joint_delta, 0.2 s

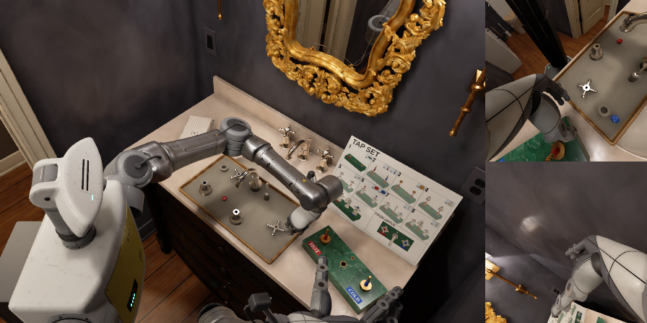R joints 60 33 -2 139 36 -101 122, 583 -145 688, 50 86 -13, 86 -51 -3, 104, tips 9 -10 133, 25 112 135, 7 113 135, -11 113 131. L joints 54 54 -58 95 87 -97 -99, 602 336 119, 24 31 -92, 83 43 36, 57, tips 13 -14 134, 26 -88 135, 7 -87 135, -11 -43 71. Torso joints 920. Base. Camera 402 -435 1288, -1 67 -74, 100 0 -1

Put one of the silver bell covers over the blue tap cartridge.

L492522473573460485484499t500500500i500500500m500501500r500500500 B500500500
